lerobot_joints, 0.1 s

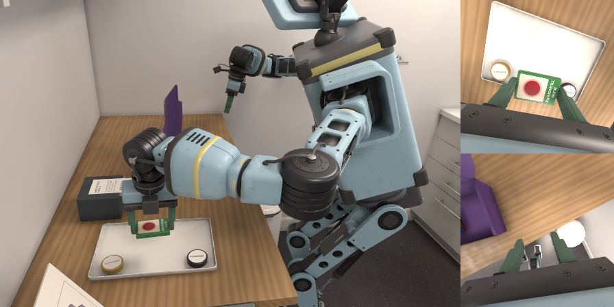R joints 90 54 -58 131 73 -103 68, 425 -235 950, 22 0 -98, 2 -100 0, 51. L joints 94 73 -67 91 89 -87 -53, 493 480 904, 5 -12 -99, -94 -35 -1, 73. Torso joints 411. Base. Camera 252 1070 1409, 11 -89 -45, -99 -14 4
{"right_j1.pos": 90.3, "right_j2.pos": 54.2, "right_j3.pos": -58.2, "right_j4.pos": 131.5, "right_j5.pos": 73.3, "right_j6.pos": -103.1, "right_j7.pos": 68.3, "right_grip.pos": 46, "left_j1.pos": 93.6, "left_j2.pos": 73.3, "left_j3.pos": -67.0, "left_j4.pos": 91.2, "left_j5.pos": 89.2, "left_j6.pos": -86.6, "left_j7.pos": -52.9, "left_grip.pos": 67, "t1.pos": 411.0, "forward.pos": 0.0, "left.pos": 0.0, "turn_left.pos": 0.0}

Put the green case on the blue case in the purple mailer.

{"right_j1.pos": 90.2, "right_j2.pos": 54.2, "right_j3.pos": -58.2, "right_j4.pos": 131.5, "right_j5.pos": 73.2, "right_j6.pos": -103.0, "right_j7.pos": 68.2, "right_grip.pos": 46, "left_j1.pos": 95.5, "left_j2.pos": 72.2, "left_j3.pos": -67.5, "left_j4.pos": 100.3, "left_j5.pos": 88.1, "left_j6.pos": -87.6, "left_j7.pos": -30.1, "left_grip.pos": 58, "t1.pos": 411.5, "forward.pos": -0.1, "left.pos": 0.0, "turn_left.pos": 0.0}
